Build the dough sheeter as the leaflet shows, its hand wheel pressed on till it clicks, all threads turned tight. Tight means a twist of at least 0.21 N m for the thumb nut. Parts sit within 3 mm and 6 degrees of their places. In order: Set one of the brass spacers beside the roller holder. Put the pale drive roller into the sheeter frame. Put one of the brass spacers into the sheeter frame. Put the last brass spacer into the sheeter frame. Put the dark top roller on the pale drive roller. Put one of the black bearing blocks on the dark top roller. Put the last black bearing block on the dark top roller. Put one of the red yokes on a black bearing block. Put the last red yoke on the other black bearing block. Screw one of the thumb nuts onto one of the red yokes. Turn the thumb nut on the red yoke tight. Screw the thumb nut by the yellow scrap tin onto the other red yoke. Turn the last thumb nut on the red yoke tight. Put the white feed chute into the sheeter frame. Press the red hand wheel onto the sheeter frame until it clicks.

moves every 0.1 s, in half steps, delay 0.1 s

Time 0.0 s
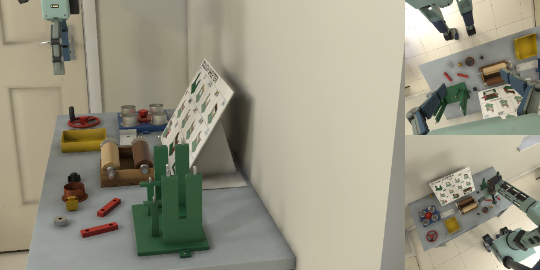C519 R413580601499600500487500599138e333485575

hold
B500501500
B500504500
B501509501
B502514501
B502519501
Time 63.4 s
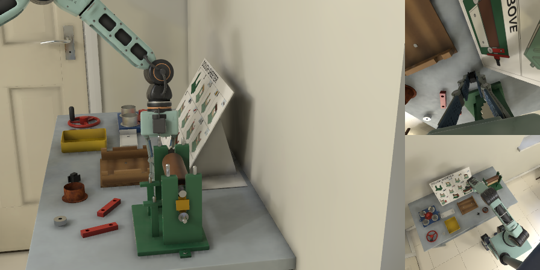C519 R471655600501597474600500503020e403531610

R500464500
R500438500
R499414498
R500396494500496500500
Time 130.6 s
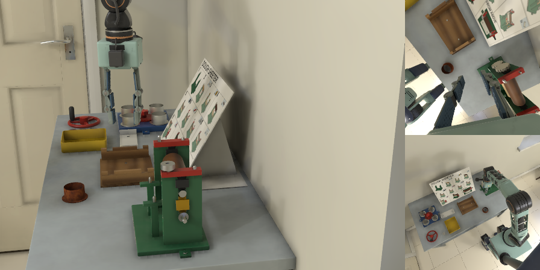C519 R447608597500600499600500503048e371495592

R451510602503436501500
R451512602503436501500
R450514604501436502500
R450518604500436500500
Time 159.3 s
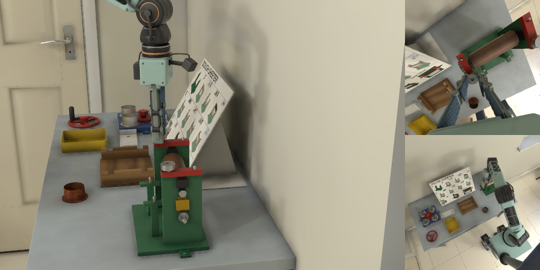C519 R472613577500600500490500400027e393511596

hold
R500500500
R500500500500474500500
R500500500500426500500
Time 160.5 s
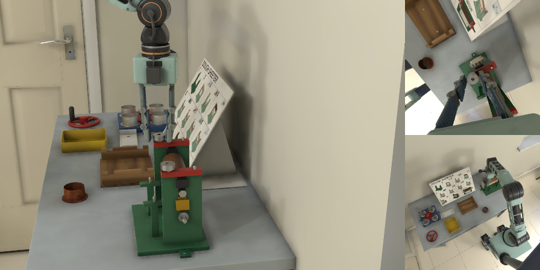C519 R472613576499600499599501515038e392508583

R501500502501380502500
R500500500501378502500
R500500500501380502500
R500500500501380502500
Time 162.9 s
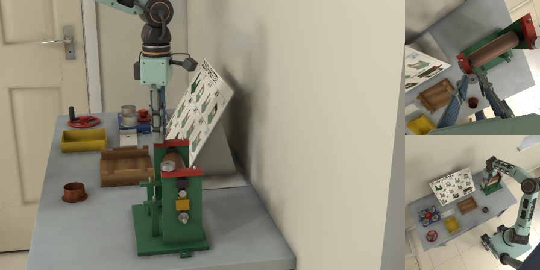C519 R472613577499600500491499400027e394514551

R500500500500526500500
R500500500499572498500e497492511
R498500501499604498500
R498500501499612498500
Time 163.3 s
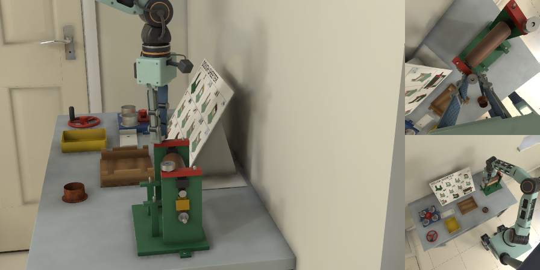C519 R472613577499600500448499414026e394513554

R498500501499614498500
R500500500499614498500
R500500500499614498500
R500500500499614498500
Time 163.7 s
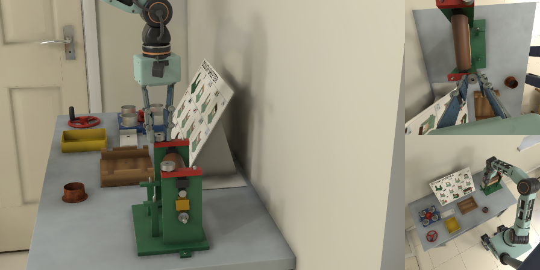C519 R472613577499600500401499483026e393510560

R498500501499616498500
R498500501499614498500
R500500500497612499500
R500500500497614499500
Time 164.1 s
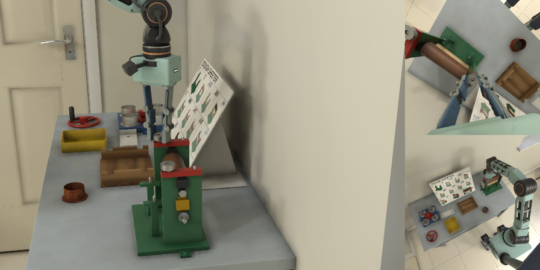C519 R472613577498600500423499564026e393509567

R500500500497614499500
R500500500497616499500
R500500500497616499500
R498500501497614499500
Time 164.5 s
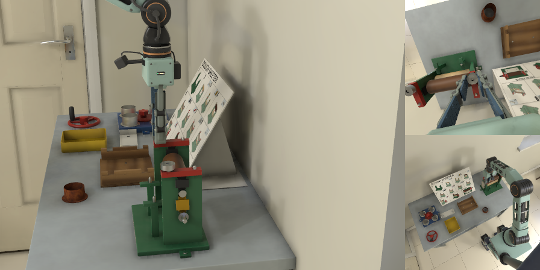C519 R472613577498600501498499600026e393508573

R498500501497614499500
R498500501497614499500
R500500500497616499500
R497500499498614501500
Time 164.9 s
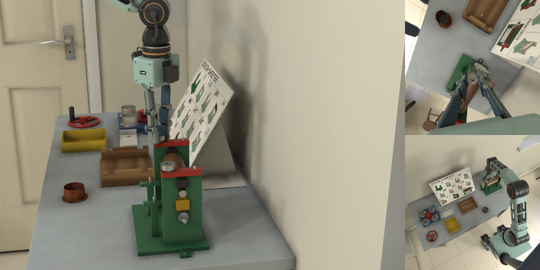C519 R472614577499600501574500567026e392508579

R497500499498614501500
R497500499498614501500
R497500499498614501500
R497500499498614501500
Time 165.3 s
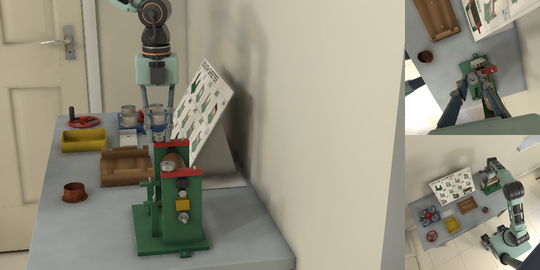C519 R472614577499600501599501487026e393508585

R497500499498614501500
R497500499498616501500e500506525
R497500499498590501500
R498500501498548501500
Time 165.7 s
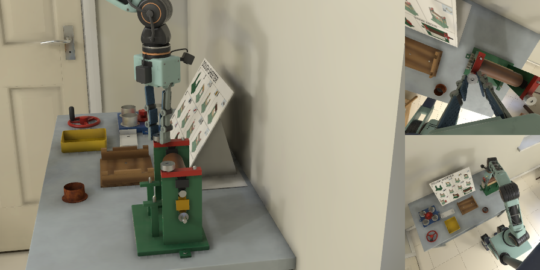C519 R472614576499600500563501422028e393509590

hold
R500500500500504500500
hold
R500500500500502500512
hold
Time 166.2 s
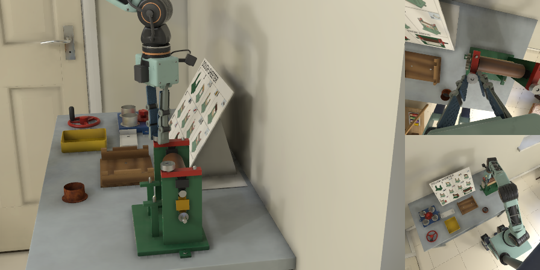C519 R472614576499600500558500418028e393510591

hold
hold
R500492500
R500474500
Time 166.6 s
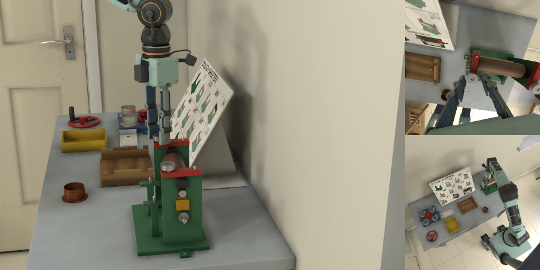C519 R472613577499600500557500418040e393509591

R497460509500492500500
R490454528500478500500
R482466554498462501486
R475490573496448501500
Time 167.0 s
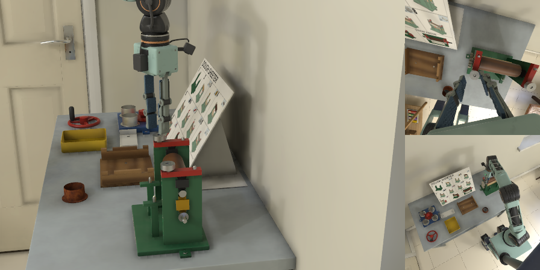C519 R471605581499600499566500425040e388506592

R473506584496438501500
R471510587496434501500
R470510589498434501500
R471510587498436501500
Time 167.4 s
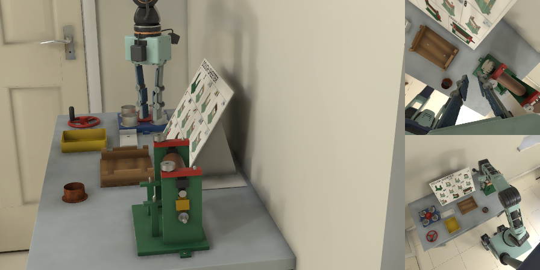C519 R464606599500600496593499463026e382503597

R469514588496434501500
R469516588496436501500
R469520588498436501500
R473522584498436501500
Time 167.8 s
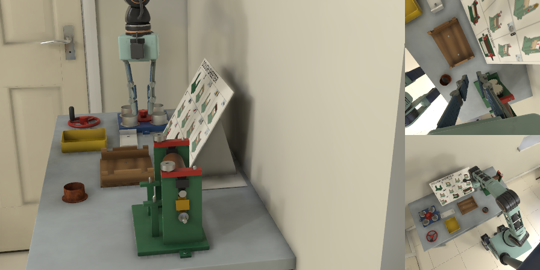C519 R458609618502600494599499511026e379502602

R471528587498434501500
R471532587497436499500
R469536588497436497500
R470540589497434497500
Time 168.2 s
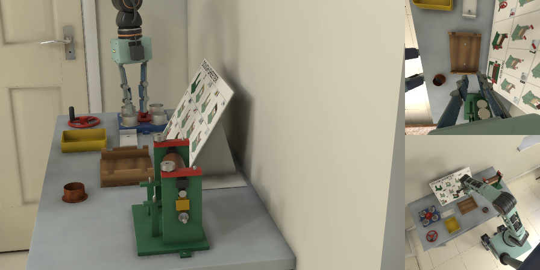C519 R451615636505600494582499557026e378504607

R469546588499436498500
R471550587499436498500
R470550589499434496500
R470550589499434496500
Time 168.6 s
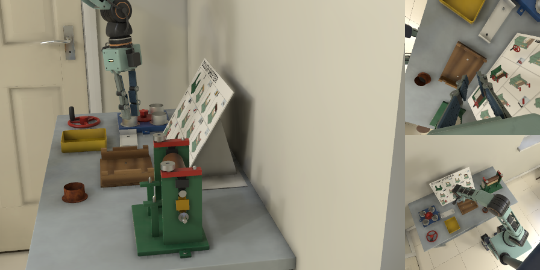C519 R444626655510599496545499590026e380508615

R471550585499438498500
R472550583499438498500
R478550570499448496500
R484552549501466497500
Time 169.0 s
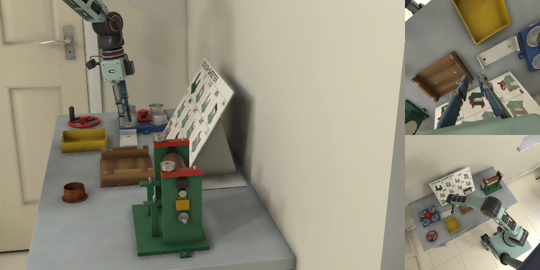C519 R438637674513599500499500600026e382516622

R490548526502482499500
R497540509502490499500
R501524502
R500510500
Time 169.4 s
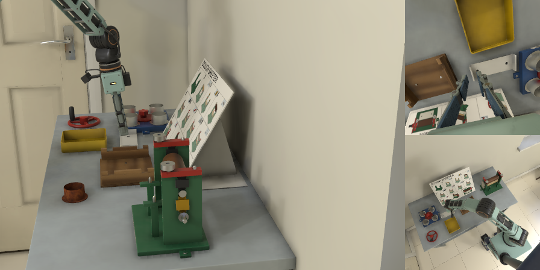C519 R436646679513599502485500599026e385520625

R500504500
hold
hold
hold
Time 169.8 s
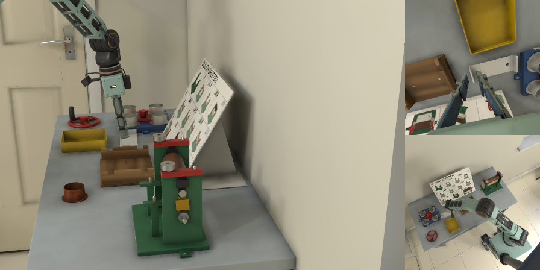C519 R436647679513599502485500599026e385521626

R501514496
R502528493500502500500
R502540493e514522506
R501542497e515524508
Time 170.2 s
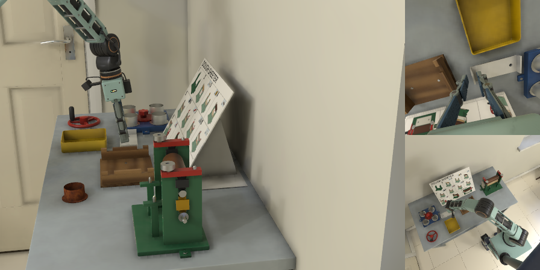C519 R437652678513599502486500599026e386523627

R500536500e509520510
R500524500500500500474e506516511
R500514500e504508505
Re502502499
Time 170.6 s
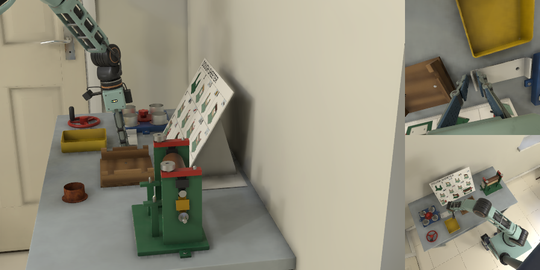C519 R437658678513599502486500599015e388527628

R500502500
hold
hold
R500498500
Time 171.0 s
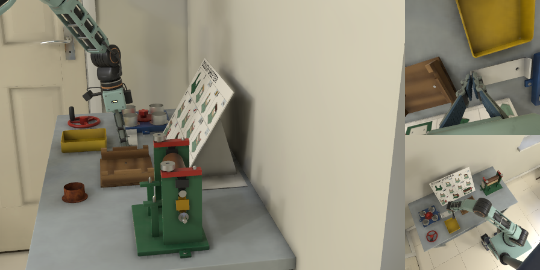C519 R437658678513599502486500599004e388527628

R500484500
R500462500
R500434494
R502414480
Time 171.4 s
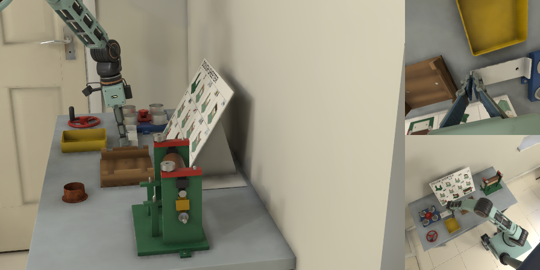C519 R437650677514599502486500599004e386522625

R506410454
R510420425
R513446403
R514472388498500501500
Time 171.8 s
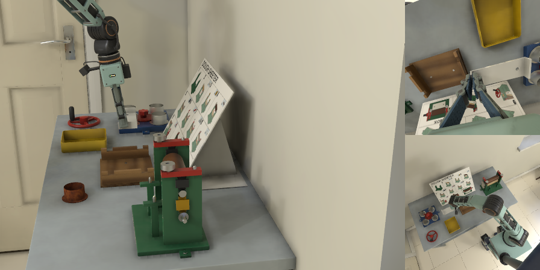C519 R439634663514599502486499599004e382509612

R515488384
R515490382498498501500
R516490379
R516492381
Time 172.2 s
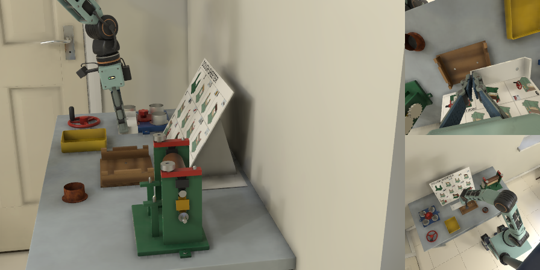C519 R442631637514599502485500599004e380502598

R515492384
R515492384
R516490379
R515492382498498501500
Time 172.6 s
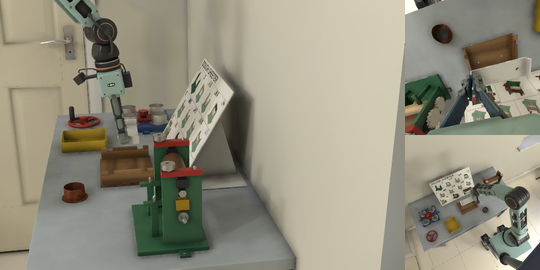C519 R446629612513599502485500599004e379498585

R515492382
R515490382
R515490382
R515492382e496500440
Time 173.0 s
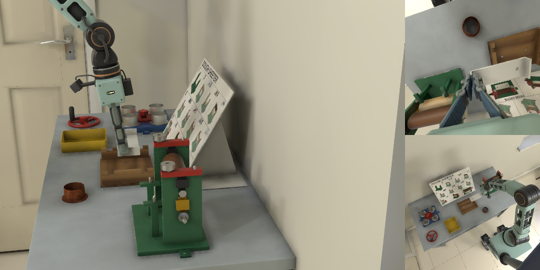C519 R449628586513599502484500599004e378497574

R515492382
R515490382
R515490384
R515492382498498501500
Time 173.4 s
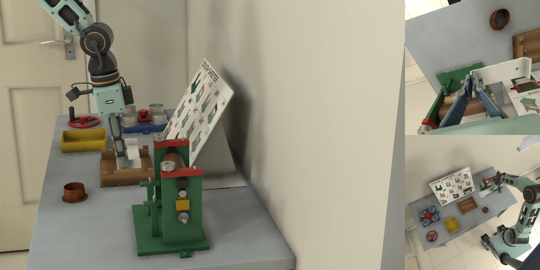C519 R452626561513599503484500599004e377498561

R515492382
R515494390
R523500415
R532504442
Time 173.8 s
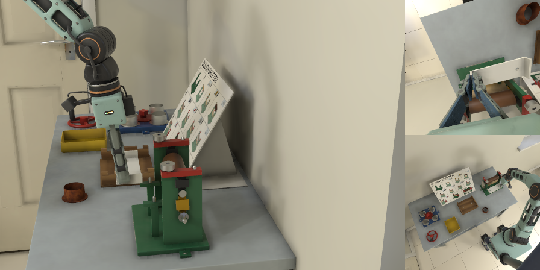C519 R456625538513599503483499599004e379502551

R540510468
R542514488
R536514501
R529512505499500498500
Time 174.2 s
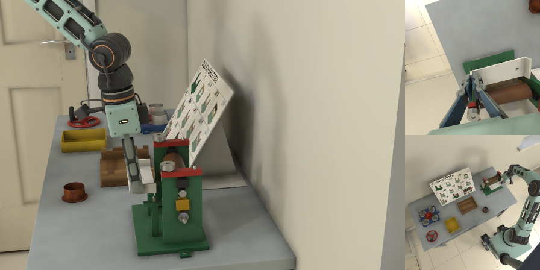C519 R465627534513599502483500599004e386507549

R516506503
R507502502
hold
hold
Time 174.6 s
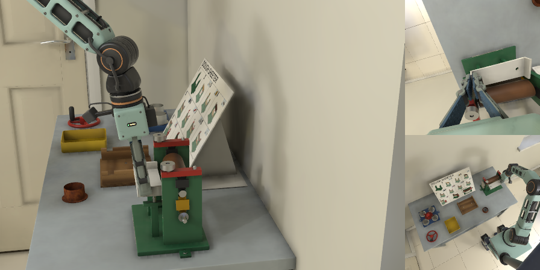C519 R467628534513599502483500599004e387509549

hold
R506504504
R513508508
R513512508
R508514504
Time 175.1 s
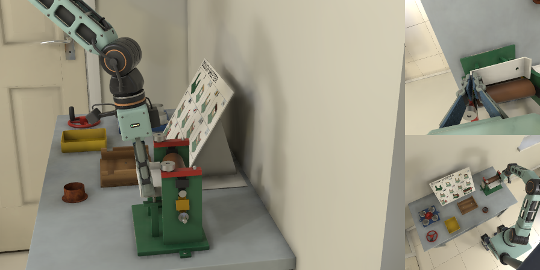C519 R469630536513599502483500599004e389510549

R503514501
R503514501
R500518500
R500524500
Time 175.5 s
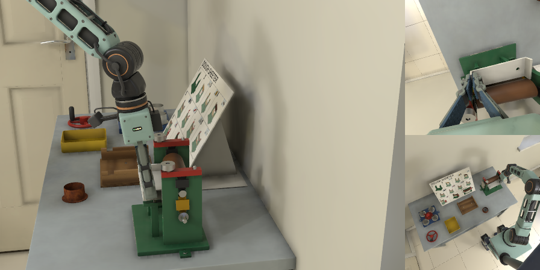C519 R469631536514599502483500599004e390511548

R501524502
R501524502
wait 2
R501510502
R500498500
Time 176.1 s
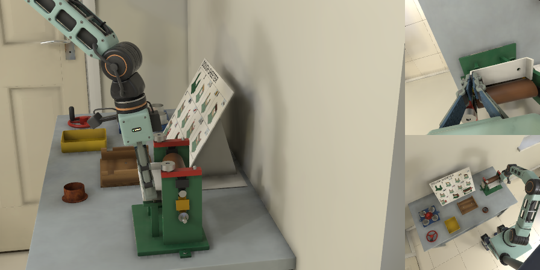C519 R469631536514599503483500599004e390511548

R495492497
R492488494502502499500
R492490494
hold
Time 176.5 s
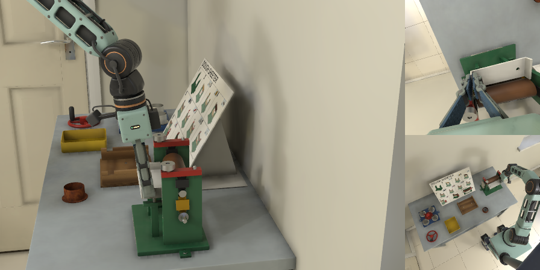C519 R468629535514599503484499599004e388510548

hold
R500500500
hold
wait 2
R502504499498500501500
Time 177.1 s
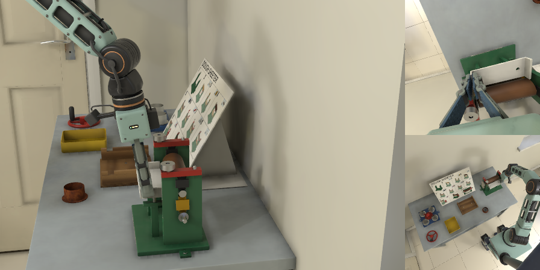C519 R468629535514599503484499599004e388510548

R504510501
R504516501499498503500
R502516499
R500516500500500500500
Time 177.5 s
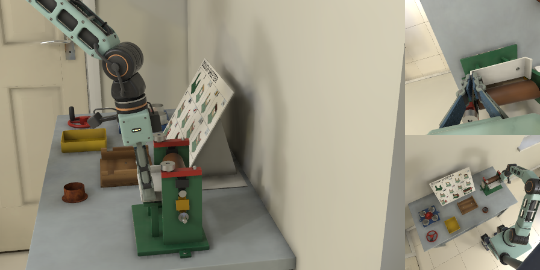C519 R469632535512599502483500599004e390511548

R498514501
R498510501
hold
hold
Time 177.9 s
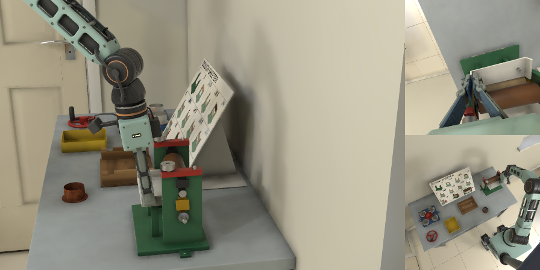C519 R469634535513599502483500599004e391512548

R500500500500500500510
R500500500500500500508
hold
hold
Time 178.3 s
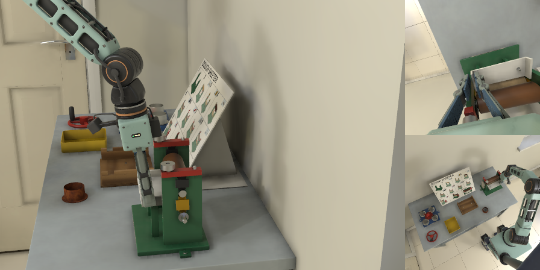C519 R469634535513599502483500599014e391512548

R500500500
R500486500
R500466500
R498440501
R491426499497500499500
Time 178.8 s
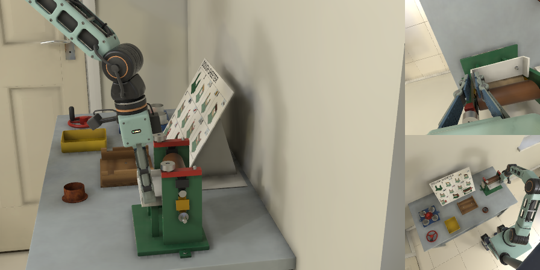C519 R469629535513599502483500599014e388509549

R464442493
R440472490
R446492490
R465498495
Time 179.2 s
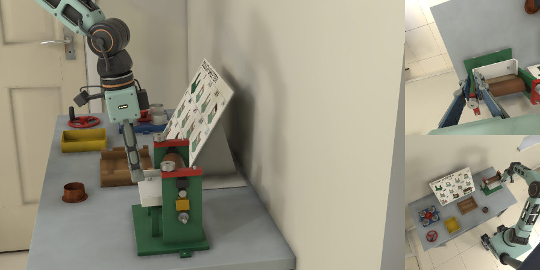C519 R460619533514599501483502599014e378501551

R482500497
hold
hold
R500502500
